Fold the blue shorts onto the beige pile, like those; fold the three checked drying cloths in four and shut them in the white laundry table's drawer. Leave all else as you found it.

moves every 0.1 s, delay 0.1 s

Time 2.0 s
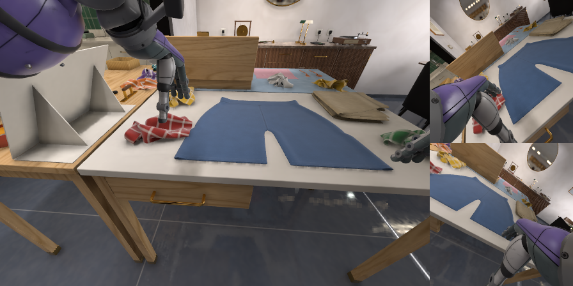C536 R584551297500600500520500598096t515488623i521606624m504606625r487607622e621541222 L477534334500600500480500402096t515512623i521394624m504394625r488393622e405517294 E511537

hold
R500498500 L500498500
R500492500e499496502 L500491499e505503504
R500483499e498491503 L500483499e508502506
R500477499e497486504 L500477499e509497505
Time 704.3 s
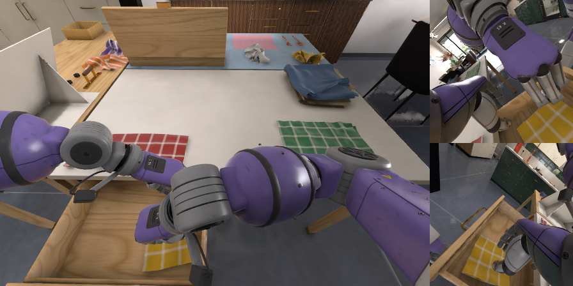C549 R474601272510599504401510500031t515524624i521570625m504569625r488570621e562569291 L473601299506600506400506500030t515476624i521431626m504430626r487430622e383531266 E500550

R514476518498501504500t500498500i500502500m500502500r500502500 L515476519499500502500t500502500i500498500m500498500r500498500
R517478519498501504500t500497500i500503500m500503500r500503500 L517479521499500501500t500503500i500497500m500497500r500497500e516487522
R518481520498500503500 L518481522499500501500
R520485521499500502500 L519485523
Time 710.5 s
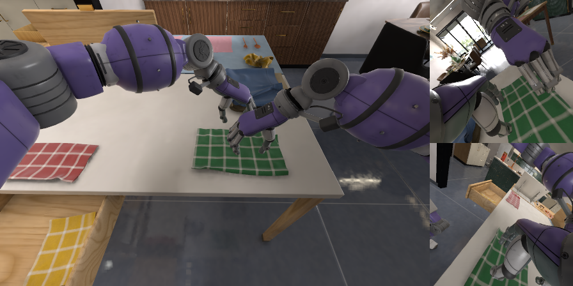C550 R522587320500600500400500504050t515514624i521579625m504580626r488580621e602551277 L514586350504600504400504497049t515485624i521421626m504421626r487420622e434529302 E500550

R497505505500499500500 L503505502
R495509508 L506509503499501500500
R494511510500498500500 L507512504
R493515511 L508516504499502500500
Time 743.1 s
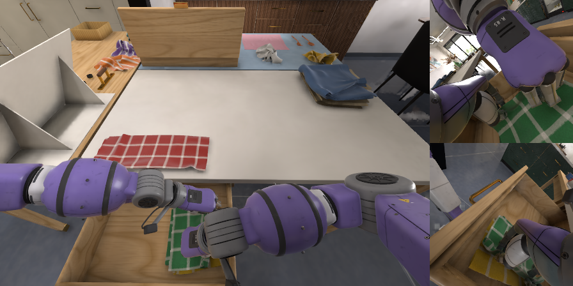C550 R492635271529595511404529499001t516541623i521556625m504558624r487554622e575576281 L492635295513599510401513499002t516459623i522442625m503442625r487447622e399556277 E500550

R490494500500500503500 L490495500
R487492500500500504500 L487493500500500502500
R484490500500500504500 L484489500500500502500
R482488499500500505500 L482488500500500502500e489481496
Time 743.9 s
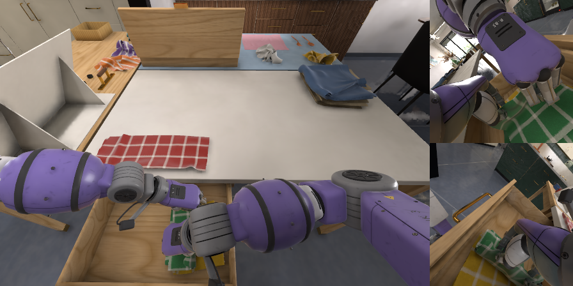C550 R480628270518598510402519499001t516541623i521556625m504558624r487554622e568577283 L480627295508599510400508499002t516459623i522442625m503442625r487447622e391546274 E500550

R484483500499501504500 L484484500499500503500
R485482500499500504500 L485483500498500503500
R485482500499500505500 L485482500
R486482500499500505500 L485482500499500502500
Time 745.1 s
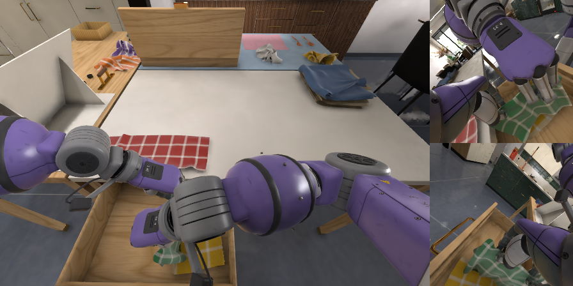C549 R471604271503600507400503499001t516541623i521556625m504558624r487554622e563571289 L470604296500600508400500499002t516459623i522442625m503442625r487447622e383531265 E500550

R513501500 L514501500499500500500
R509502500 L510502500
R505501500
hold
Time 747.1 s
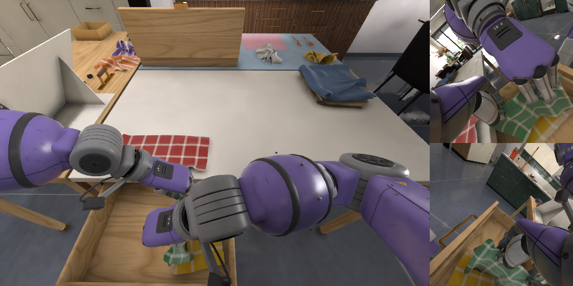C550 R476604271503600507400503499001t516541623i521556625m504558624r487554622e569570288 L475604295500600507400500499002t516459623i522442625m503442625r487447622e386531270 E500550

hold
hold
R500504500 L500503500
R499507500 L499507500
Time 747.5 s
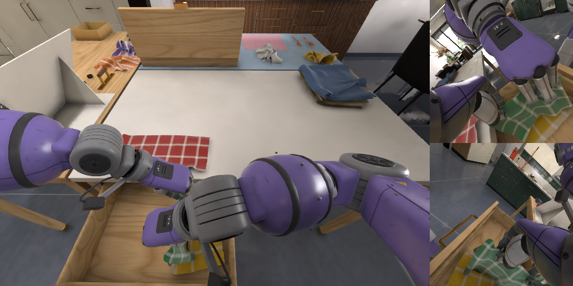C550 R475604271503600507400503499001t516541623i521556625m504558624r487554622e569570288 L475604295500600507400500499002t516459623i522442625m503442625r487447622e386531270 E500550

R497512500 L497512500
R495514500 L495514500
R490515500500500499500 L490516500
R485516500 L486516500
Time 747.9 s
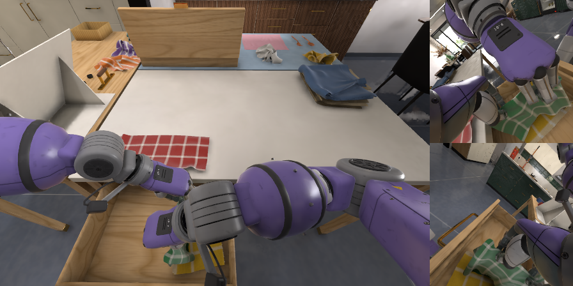C550 R473610271504600507400504499001t516541623i521556625m504558624r487554622e567573286 L473610295500600507400500499002t516459623i522442625m503442625r487447622e386533270 E500550

R482516500500500498500 L482516500
R481514500500500498500 L481514500
R481513500500500498500 L481513500500500499500
R481513499500500498500 L481513500500500498500
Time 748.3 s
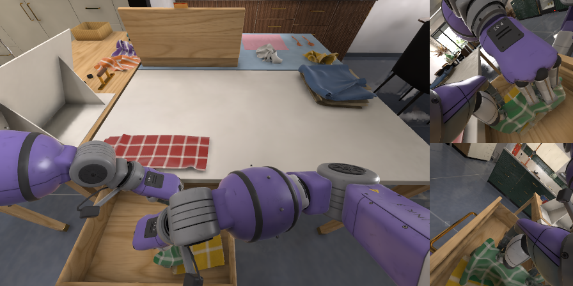C550 R467615271506600507400506499001t516541623i521556625m504558624r487554622e561576286 L467615295500600507400500499002t516459623i522442625m503442625r487447622e383535266 E500550

R481513499501500497500 L481514500
R481513500501500497500 L481514500
R481514500501500497500e477502500 L481514500501500500500e495501491
R481514500501500497500e477502500 L481514500501500499500
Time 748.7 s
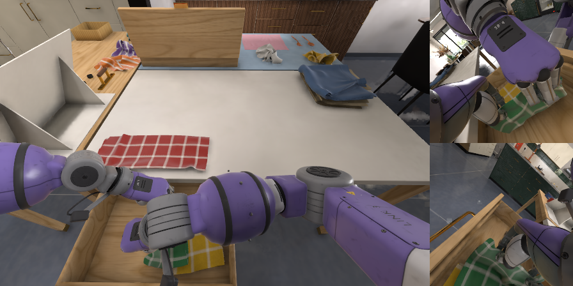C549 R459621270511599507401511499001t516541623i521556625m504558624r487554622e551578286 L459621295502600507400502499002t516459623i522442625m503442625r487447622e381536260 E500550

R481514500501500497500e477502498 L482514500501500499500
R481514499501500497500e477503496 L482514499
R481514499501500497500 L482514500501500500500
R480514500501500497500e476508490 L481514500501500499500
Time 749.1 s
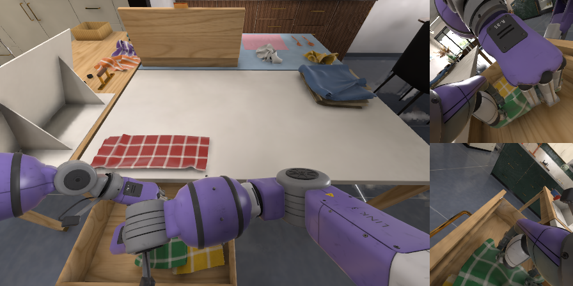C549 R451627270515598509401516499001t516541623i521556625m504558624r487554622e541579285 L451627295503600508400503499002t516459623i522442625m503442625r487447622e379537256 E500550

R480514500501500496500e476512485 L480514500
R481513500501500496500e477513482 L481513500501500498500
R481512499501500497500e477511481 L481513500501500498500
R480512499501500497500e476505485 L480513500501500498500
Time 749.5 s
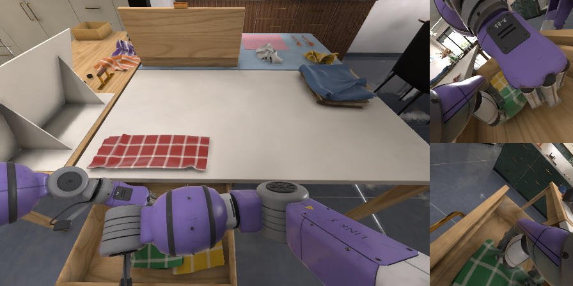C550 R444632270521597509402521499001t516541623i521556625m504558624r487554622e531583280 L444632295505599509400505499002t516459623i522442625m503442625r487447622e378539253 E500550

R479512500501500496500 L480512499501500499500
R479511500501500496500 L480511500
R481509500501500497500 L482509500
R484507500501500498500 L484507500
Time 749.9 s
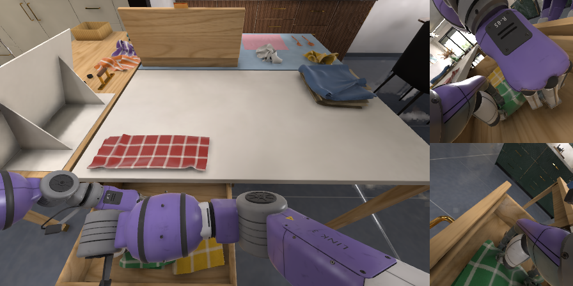C550 R435637270527596510404527500001t516541623i521556625m504558624r487554622e521583275 L435637295507599510400507499002t516459623i522442625m503442625r487447622e377541249 E500550

R488505500 L487505500
R491503499500500499500e489501492 L490504500
R495502499e494502493
R498501500
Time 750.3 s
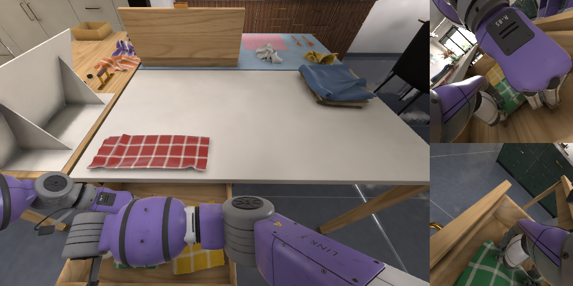C550 R431639270529595511404529499001t516541623i521556625m504558624r487554622e514582271 L430639295507599510400507499002t516459623i522442625m503442625r487447622e377542248 E500550

hold
hold
R499500500500500504500 L499500500500500501500
R498500500500500507500 L498500500500500503500
R498500500500500509500 L497500500500500505500
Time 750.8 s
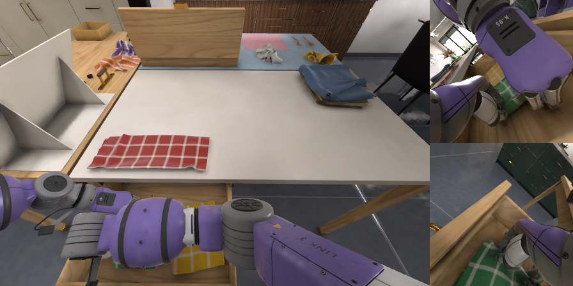C550 R430639270527596511404527500001t516541623i521556625m504558624r487554622e514583271 L430639295506599510400506499002t516459623i522442625m503442625r487447622e377542248 E500550

R498499500500500509500 L498500500500500505500
R498500500500500509500 L498500500500500505500
R498500500500500508500 L498500500500500505500
R499500500500500506500 L498500500
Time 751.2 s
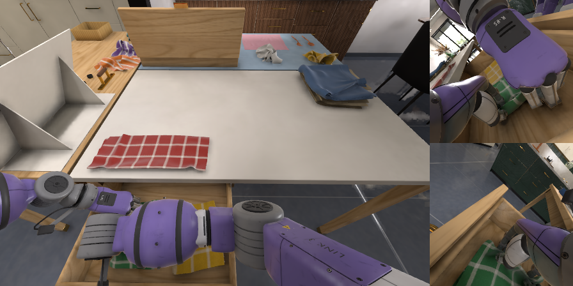C550 R429639270515598511401515500001t516541623i521556625m504558624r487554622e519586271 L429639295499599510400499499002t516459623i522442625m503442625r487447622e376540248 E500550

L498500500500500502500
R499500500500500502500t500505499i500495499r500501500 Lt500494498i499506498m501503499r500499499
R498500500t500498501i500501500m500501501r500505500 L499500500500500501500t499502501i499501500m501500500r500494500
R499500500500500501500t499493501i500504500m500503501r500507500 L499500500500500501500t499507501i500497500m500498500r500492500
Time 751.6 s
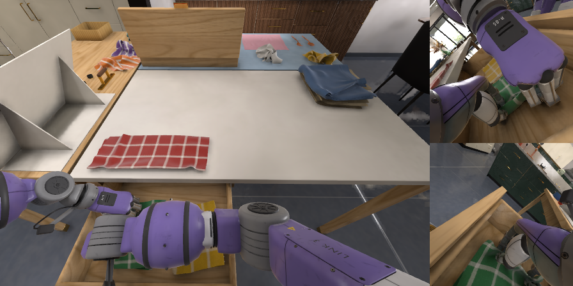C550 R428639270509599511400509500001t516541623i521556625m504558624r487554622e522587270 L428639295496599510400496499002t516459623i521442625m504442625r487447622e376540249 E500550

R499500500500500501500t499492501 Lt499508501i500497500m500497500
R499500500500500502500t500490501i500506500m500504500r500506500 L499500500500500501500t499510501i500494500m500495500r500494500
Rt500495500i500503500m500502500r500503500 L499499500t500505501i500497500m500497500r500497500
R499499500500500502500t500495500i500504500m500504500r500504500 L499499500500500501500t500504500i500496500m500496500r500496500
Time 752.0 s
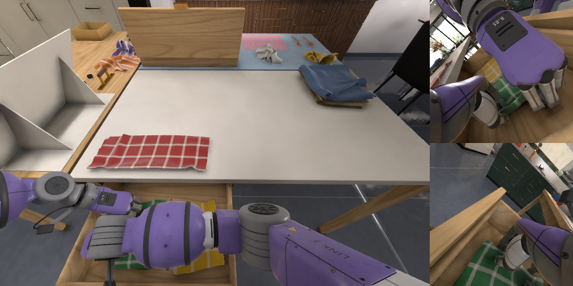C550 R427639270507599511400507500013t515533624i521560625m504561625r487561622e522587270 L428639295494599511400494499013t515467624i521439625m504439625r487439622e376540249 E500550

R498499500 L498499500500500501500
R497496500 L497496500
R497492500 L496491500
R498485500 L497485500
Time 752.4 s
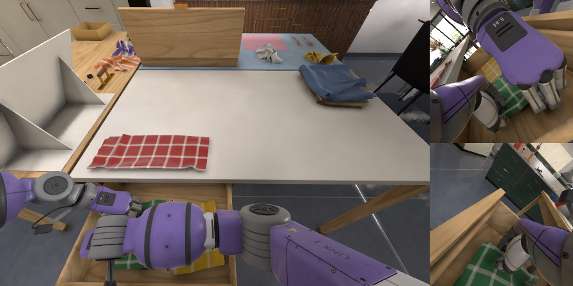C550 R426639270505599511400505500021t515529624i521564625m504565625r487565622e522588270 L427638295493599510400493499021t515471624i521435625m504435625r487435622e376539248 E500550

R500480500 L498479500
R503474500 L502474500
R505470500 L505472500
R506468500499500501500 L507470501
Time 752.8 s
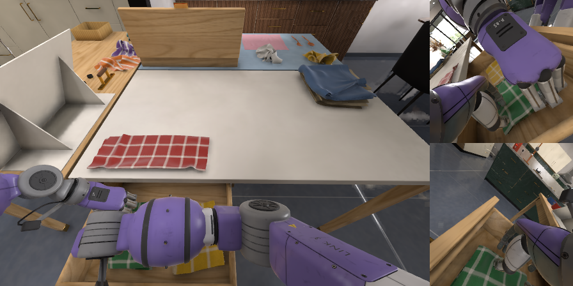C550 R427631270505599511400505499021t515528624i521564625m504565625r487565622e522586272 L426630295493599511400493499021t515471624i521435625m504435625r487435622e375536244 E500550

R507468501498500502500t500498500i500503500m500502500r500503500e506492513 L507468501499500499500t500502500i500498500m500498500r500497500
R508468502498500502500e507485521 L507468502498500499500
R508468502497500502500t500497500i500503500m500503500r500503500e508479526 L507468502498500498500t500503500i500497500m500497500r500497500
R508469502497500502500i500502500m500503500r500502500e508477524 L508469503498500498500t500503500r500498500
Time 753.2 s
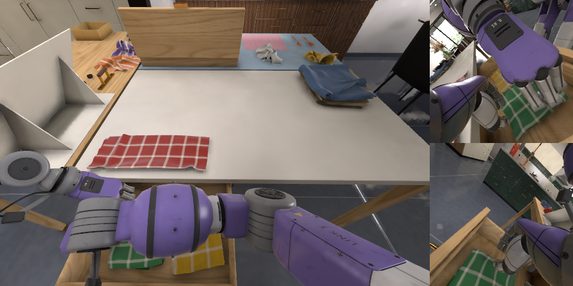C549 R429617270502600509400502499024t515527624i521566625m504566625r487567622e525582278 L429617295494599510400494499024t515472624i521434625m504434625r487433622e373533239 E500550

R509469503497500502500e508474525 L508469504498500498500i500498500m500498500
R509470507497500501500e508468527 L509469508498500498500
R509472511t500497500i500503500m500503500r500503500e508463528 L509471512498500498500t500503500i500497500m500497500r500497500
R508473516498500500500e509460526 L509473517498500498500i500497500m500497500
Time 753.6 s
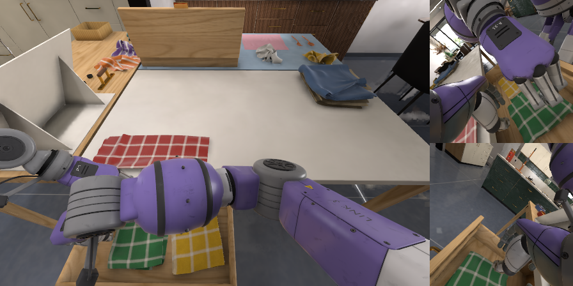C549 R433604272500600505400500499028t515525624i521568625m504569625r487569622e528571288 L432604297497600507400497499029t515475624i521431625m504431625r487431622e373531238 E500550

R509476520498500500500t500497500i500503500e511465521 L508476519498500498500t500503500m500497500r500497500
R509477524498500500500t500497500i500503500m500502500r500503500e513465518 L509478522t500503500i500497500m500497500r500497500e505494521
R509480525t500497500i500503500m500503500e513470514 L509481524498500499500t501503500
R509483527498500500500t500496500i500503500m500503500r501503500e514469513 L509483526498500499500t501503500i500497500m500497500r500497500
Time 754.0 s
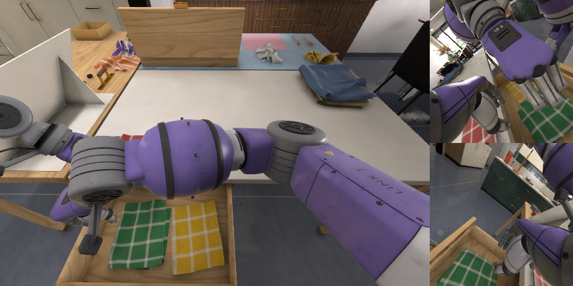C550 R436594279500600503400500499035t515522624i521572625m504572625r487572622e532556298 L436594305499600505400499499035t514478624i521428625m504428625r487428622e374529245 E500550

R510486528e514475510 L509486527498500498500
R509489526499500500500e512484506 L509489526
R507492523499500500500t500498500i500502500m500502500r500503500 L508492523500500499500t500503500i500498500m500498500r501498500
R505495519 L506495518
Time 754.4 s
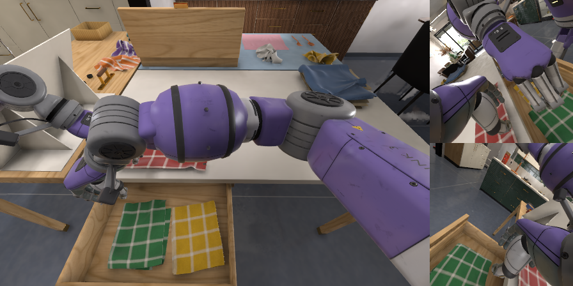C550 R440588290500600501400500499041t514519624i521575625m504575625r488575622e538546302 L440588315501600502400501499040t515481624i521425625m504425625r487425622e378528256 E500550

R504498513 L503498513
R502499506 L502499507
hold
R500500500
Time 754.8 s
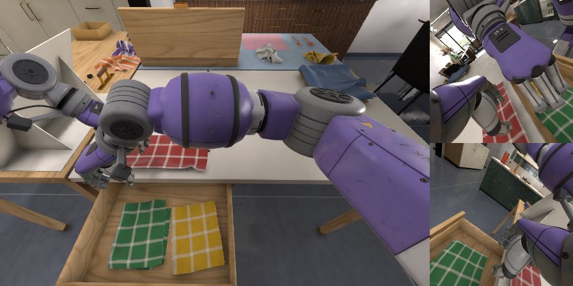C550 R442586296500600500400500499044t514518624i521576625m504576625r488577622e540545302 L442587321502600502400502499044t515483624i521424625m504423625r488423622e380528261 E500550

hold
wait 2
R500500504 L500500504499500500500
R501500509 L501500508
R502501515 L502501514499500499500
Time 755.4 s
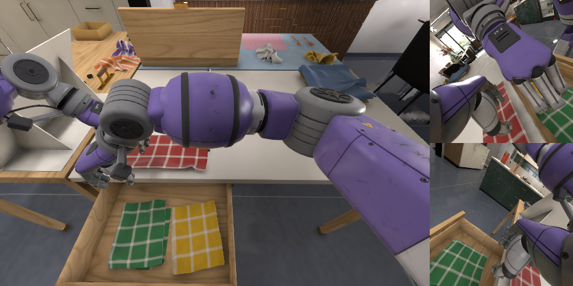C549 R442586297500600501400500499044t514518624i521576625m504576625r488578622e540545302 L442586322502600502400502499044t515483624i521424625m504423625r488423622e381528261 E500550

R503502519t501497500i500502500m500502500r500502500 L502502518t500502500i500498500m500498500r500498500
R503503523 L503504522e511498519
R503505527 L503505525499500499500
R503506528 L503506527
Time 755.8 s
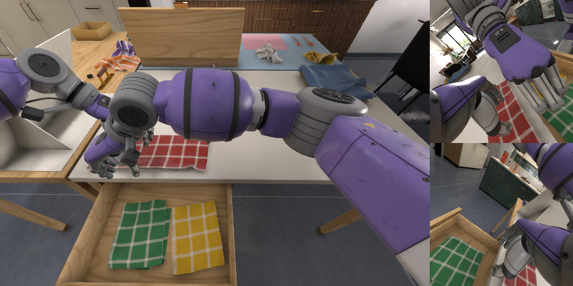C549 R443587305500600500400500499048t515515624i521578625m504578625r488579622e541546302 L443587330503600501400503499048t515485624i521422625m504422625r488422622e386527270 E500550

R503507528500500500500t500498500i500502500m500502500r500502500e499499499 L503507526t500502500i500498500m500498500r500498500
R503508527 L503508525
R503509527 L503510524
R503512526 L503512523
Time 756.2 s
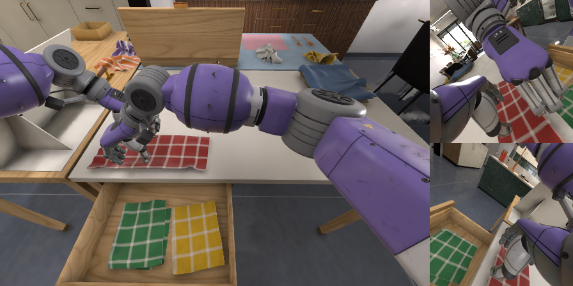C549 R444590315500600500400500499051t515514624i521579625m504580625r488581622e540546302 L444590339503600500400503499050t515486624i521421625m504420625r488420622e391529276 E500550

R502513525t500499500i500502500m500502500r500501500 L502513522t500502500i500498500m500499500r500498500
R502516522 L501516520
R501518519m500501500e493502499 L501519517m500499500
R501520514e494499500 L501520512
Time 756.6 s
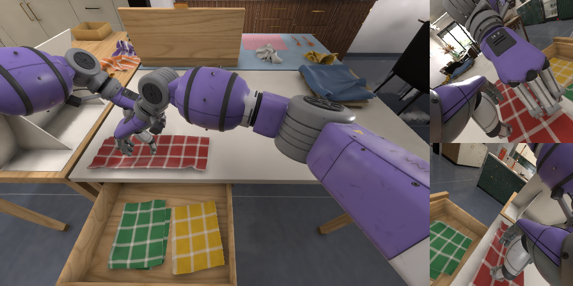C550 R445597326500600500400500499054t515513624i521581625m504582625r488582622e537549301 L445597349504600499400504499054t515488624i521419625m504419625r488418622e400534285 E500550

R500519509e495501499 L501519508
R500515503 L500515503
R500512501 L500512501
R500508501 L500508500
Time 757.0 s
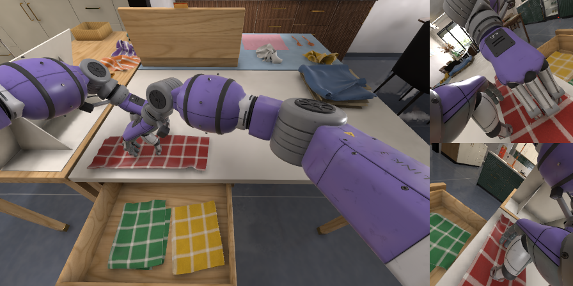C550 R445604330500600500400500499054t515513624i521581625m504581625r488582622e535550300 L445604352503600500400503499054t515488624i521419625m504419625r488418622e403538287 E500550

R500506500 L500506500
R500505500 L500505500
R500505500 L500505500
R500505500 L500505500500500499500
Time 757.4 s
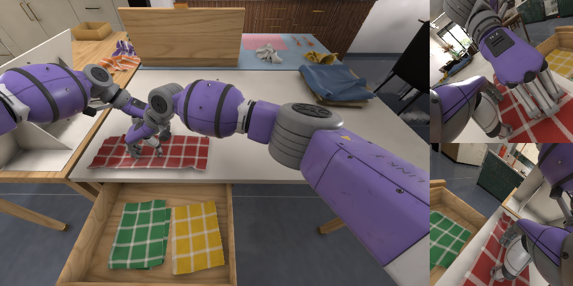C550 R445606330500600500400500499054t515513624i521581625m504581625r488582622e535551300 L445606352503600500400503499054t515488624i521419625m504419625r488418622e403539287 E500550

R500505500 L500505500
R500505500 L500505500
R500504500 L500504500
R500503500
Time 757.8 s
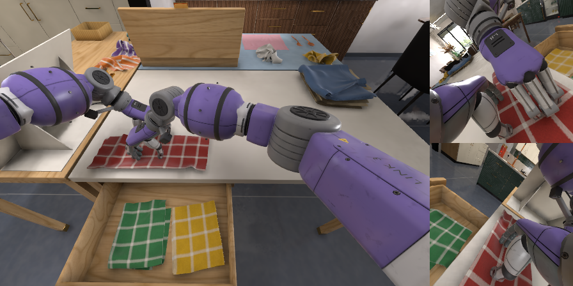C549 R445608330500600500400500499054t515513624i521581625m504581625r488582622e535552299 L445608352504600500400504499055t515488624i521419625m504419625r488418622e404540287 E500550

Lt500499501
R500502500
hold
Rt500501500r500498500 L499504500r500502500
Rt500506500i500497500m500499500r500494500 Lt500495500i500503500m500502500r500506500
Rt501510500i500495500m500497500 Lt500498500i500502500m500501500r500501500
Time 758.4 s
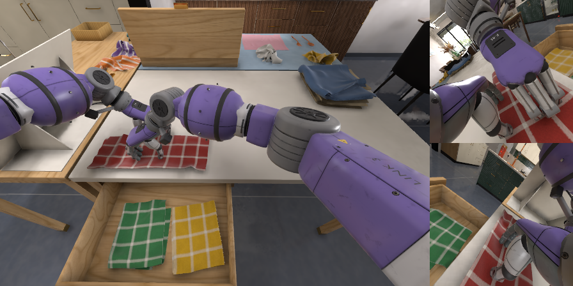C549 R445608330500600501400500499054t515512624i521581625m504581625r488582622e535553300 L445608352504600500400504499054t515488625i521419625m504419625r488418622e404540288 E500550

Rt501511499i500494500 Lt500496500i500502500m500501500r500504500
Rt501511499i500494500m500496500r500498500 Lt500498500i500502500m500502500r500499500
R501502500i500495500m500496500r500497500 Lt500497500m500501500r500504500
Rt500503500r500496500 Lt500492499i500504499m500502499r500504500
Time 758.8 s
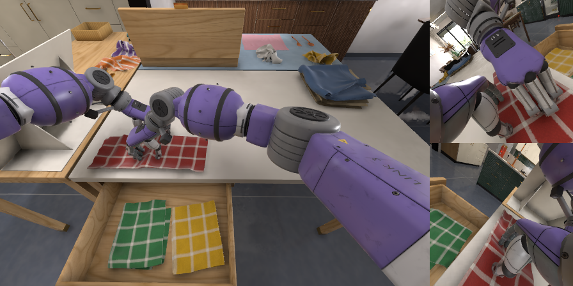C549 R445608330500600501400500499040t516522623i521576625m504579625r488576622e535553300 L445608352503600500400503499051t515487625i521421625m504420625r488422622e404540288 E500550

Rm500497500r500495500 Lt500499500i500501500m500501500r500501500
Rt499499501r500496500 Lt500494500i500503500m500502500r500503500
Rt500498500r500498500 Lt500498500i500500501r500498500
Rt500496500i500501500r500502500 L499504499t500496500i500502500m500501500r500503500
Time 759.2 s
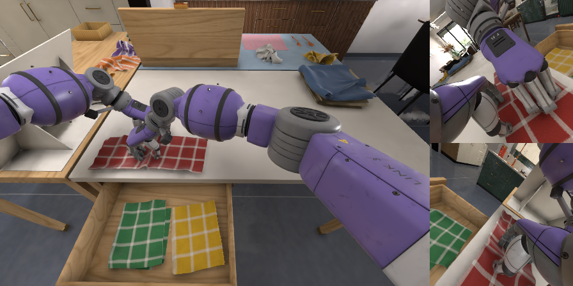C549 R445608330499600501400499499034t516525624i521574625m504575625r488571622e535553300 L445608352503600500400503499047t515485624i521423625m504422625r488425622e404540288 E500550

Rt499493500i500502500m500501500r500506500 Lt500498500i500499500r500498500
Rt499493501i500503500m500502500r500506500
Rt500494501
Rt500495501i500503501 Lt500498500
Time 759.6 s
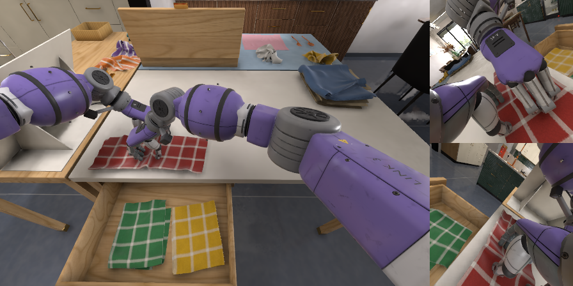C549 R445608330500600500400500499041t515520624i521575625m504576625r488576622e535553300 L445608352503600500400503499045t515484624i521424625m504423625r488424622e403540288 E500550

Rt500499501i500499501m500499501r500499500 Li500501500r500503500
R501502501t500504500i500498500m500499500r500495500 Lt500493500i500503500m500502500r500505500
Rt501509499i500496499m500498500 Lt500498500i500501500m500501500r500502500
Rt501512498i500494499m500497499r500495500 Lt501493500i500503500m500502500r500503500
Rt500508499i500496500 Lt500499500i499500500r500497500
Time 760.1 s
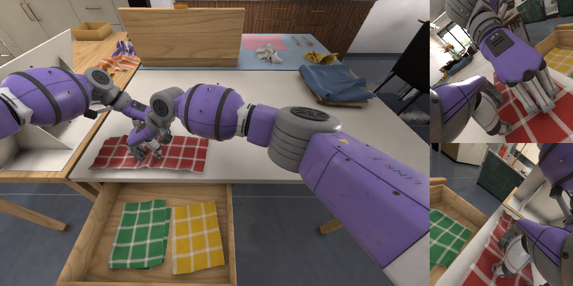C549 R446608330500600500400500499039t515521624i521574625m504575625r488573622e535552300 L445608352503600500400503499042t515482624i521426625m504424625r488428622e403540288 E500550

Rt500503500i500498500r500498500 Lt501495500i500502500r500503500
Rm500499500r500497500 Lt500498500m500502500r500499500
R501502500t500499501 L500504500t500496500i500502500m500501500r500504500
Rt500498500 Lt501491499i500504500m500502500r500503500
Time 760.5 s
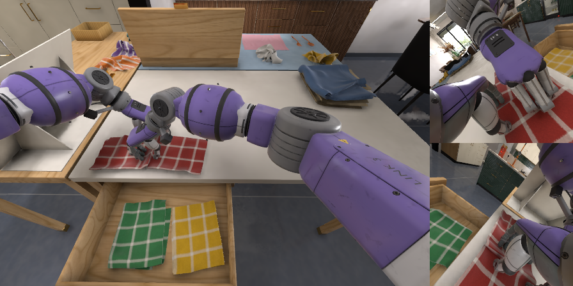C549 R445608330500600500400500499029t515528624i521571625m504573624r488569622e535553300 L445608352503600500400503499040t515482624i521427625m504426625r488428622e403540288 E500550

Rr500499500 Lt500498500i500501500m500501500r500501500
R501502501t500498500m500499500r500499500 Lt500494499i500503500m500502500r500503500
Rt500497501m500499501r500500499 Lt500500501i500501500m501500500r500500499
Rt500497501r500503500 Lt500495500i500503500m500501500r500503500
Rt500496501r500505500 Lt501490498i500505499m500503499r500503500
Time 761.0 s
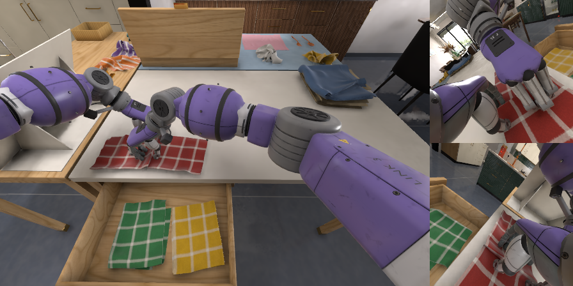C549 R446608330500600500400500499030t515527624i521571625m504572625r488567622e535553300 L444608352504600500400504499033t515478624i521430625m504428625r488431622e404540288 E500550

Rt500498500i500499500m500498500r500502500 L500504499t501487497i500507498m500504499
Rt500502500m500499500r500497500 Lr500503500
R502502500t500507499i500497500m500498500 Lt501495499i500503499m500502500
Rt501511498i500495499m500498499 Lt500500501i500501501r500502500
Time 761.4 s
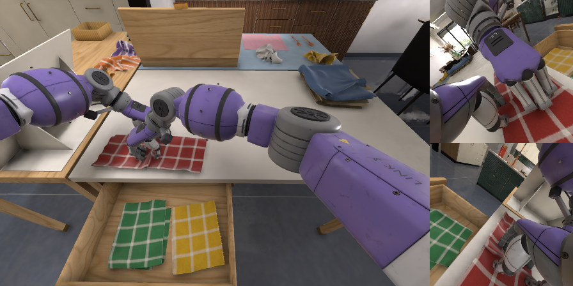C549 R446608330500600500400500499030t515526624i521570625m504571625r488570622e535553300 L444608352504600500400504499019t516468622i521436624m504432624r488434622e403540287 E500550

Rm500497499r500498500 Lt500502501i500500501
Rt500504500r500498500 L499502500t500503501r500502500
Rt500501500i500498500m500498500 Lt500501501i500501500m500501501r500502500
Rr500498500 Lt500502501
